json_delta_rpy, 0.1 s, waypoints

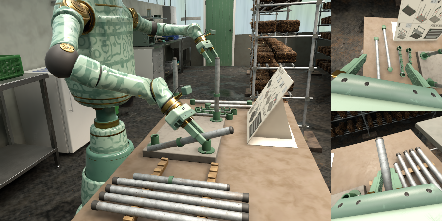R 545 -378 149, 75 -18 -64, -15 -98 10, 21. L 476 456 277, 57 -15 -81, -26 -97 0, 110. Base. Camera 665 -1134 483, -28 91 -30, 96 28 -4

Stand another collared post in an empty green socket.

{"right": {"position": {"x": 6.8, "y": 12.4, "z": 50.0}, "rotation": {"roll": -3.8, "pitch": -12.4, "yaw": -3.8}, "grip": 0.00}, "left": {"position": {"x": -0.3, "y": 0.1, "z": -0.3}, "rotation": {"roll": -0.8, "pitch": 0.0, "yaw": -0.4}}, "base": {"forward": 0.2, "left": 0.1, "turn_left": 0.0}}
